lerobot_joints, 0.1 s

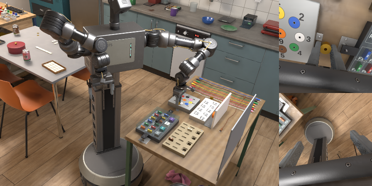R joints 138 26 -125 137 -52 22 -166, 379 -200 294, 0 0 -100, 0 -100 0, 110. L joints 85 63 -112 136 -72 -21 9, 321 370 55, 0 0 -100, 49 -87 0, 23. Torso joints 834. Base. Camera 1618 -606 1169, -74 38 -55, 42 90 6
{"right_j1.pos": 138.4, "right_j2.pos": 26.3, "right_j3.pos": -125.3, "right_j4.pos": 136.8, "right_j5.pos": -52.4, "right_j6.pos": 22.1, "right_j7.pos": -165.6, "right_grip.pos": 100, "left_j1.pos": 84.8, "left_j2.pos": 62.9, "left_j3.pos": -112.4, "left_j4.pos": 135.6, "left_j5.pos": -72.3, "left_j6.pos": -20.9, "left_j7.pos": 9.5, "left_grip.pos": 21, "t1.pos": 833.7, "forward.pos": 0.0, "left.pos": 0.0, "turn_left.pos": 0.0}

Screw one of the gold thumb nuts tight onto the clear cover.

{"right_j1.pos": 138.3, "right_j2.pos": 26.4, "right_j3.pos": -125.3, "right_j4.pos": 137.0, "right_j5.pos": -52.3, "right_j6.pos": 21.9, "right_j7.pos": -165.5, "right_grip.pos": 100, "left_j1.pos": 85.0, "left_j2.pos": 52.2, "left_j3.pos": -112.6, "left_j4.pos": 135.8, "left_j5.pos": -73.0, "left_j6.pos": -21.1, "left_j7.pos": 20.6, "left_grip.pos": 0, "t1.pos": 834.4, "forward.pos": 0.0, "left.pos": 0.0, "turn_left.pos": 0.0}
